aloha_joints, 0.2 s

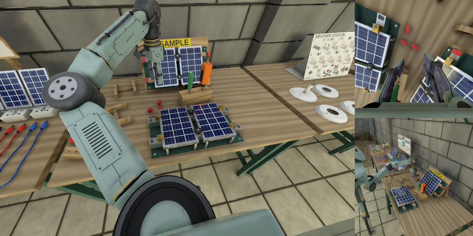R joints -38 108 74 76 -105 -109 24, 784 -23 1029, 0 0 -100, 92 38 0, 46. Torso joints 613. Base. Head -11 49. Camera 233 -15 1340, 65 -13 -75, -20 -98 0
[-0.666, 1.880, 1.297, 1.332, -1.826, -1.898, 0.427, 0.39, 0.613, 0.000, 0.000, 0.000, -0.199, 0.849]

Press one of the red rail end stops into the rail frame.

[-0.704, 1.834, 1.343, 1.404, -1.805, -1.834, 0.785, 0.39, 0.613, 0.000, 0.000, 0.000, -0.198, 0.849]
